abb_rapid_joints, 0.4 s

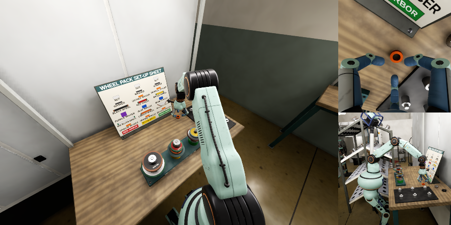R joints 28 45 77 5 51 58, 513 -287 888, 0 1 -100, 0 -100 -1, 46, tips 0 -32 133, 27 15 132, -27 15 133. Torso joints 281. Base. Head -36 44. Camera 39 161 1536, 58 -43 -69, -59 -80 0
MoveAbsJ [28.5,45.3,77.2,4.9,51.2,58.4], vmax, fine, tool0;
g_MoveTo 46.5;
Set_thumb [0.0,-32.1,133.4];
Set_index [26.9,15.2,132.5];
Set_middle [-26.6,15.4,132.5];
Set_torso [281.1];
Set_base [0.0,0.0,0.0];
Set_head [-36.5,43.8];

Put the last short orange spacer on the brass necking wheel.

MoveAbsJ [28.3,47.8,75.4,5.0,49.9,58.1], vmax, fine, tool0;
g_MoveTo 47.6;
Set_thumb [0.0,-32.2,133.1];
Set_index [26.9,15.3,132.2];
Set_middle [-27.6,15.8,132.8];
Set_base [0.0,-0.1,0.0];
